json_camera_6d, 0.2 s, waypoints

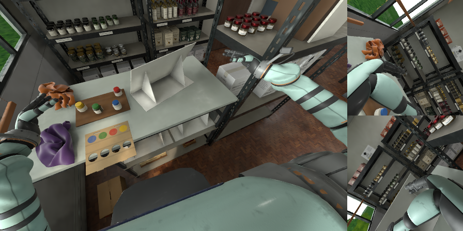R 219 -236 470, -98 -17 -2, 11 -67 74, 81, tips 13 -10 103, 18 89 104, 3 90 105. L -383 -51 368, 44 -81 39, 83 21 -51, 81, tips 13 10 103, 18 -89 104, 3 -89 105. Base. Camera 585, 1 -57 -82
{"right": {"position": [0.219, -0.236, 0.470], "rotation": [0.140, -0.725, -0.675, 0.105, -0.666, 0.738], "gripper": 0.081, "thumb": [0.013, -0.010, 0.103], "index": [0.018, 0.089, 0.104], "middle": [0.003, 0.090, 0.105]}, "left": {"position": [-0.383, -0.051, 0.368], "rotation": [-0.331, -0.550, -0.767, 0.835, 0.208, -0.510], "gripper": 0.081, "thumb": [0.013, 0.010, 0.103], "index": [0.018, -0.089, 0.104], "middle": [0.003, -0.089, 0.105]}, "base": [0.000, 0.000, 0.000]}

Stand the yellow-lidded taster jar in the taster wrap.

{"right": {"position": [0.218, -0.235, 0.468], "rotation": [0.139, -0.724, -0.676, 0.106, -0.667, 0.737], "gripper": 0.081, "thumb": [0.013, -0.010, 0.103], "index": [0.018, 0.089, 0.104], "middle": [0.003, 0.090, 0.105]}, "left": {"position": [-0.384, -0.050, 0.367], "rotation": [-0.333, -0.547, -0.768, 0.834, 0.208, -0.511], "gripper": 0.081, "thumb": [0.013, 0.010, 0.103], "index": [0.018, -0.089, 0.104], "middle": [0.003, -0.089, 0.105]}, "base": [0.020, -0.032, -0.025]}
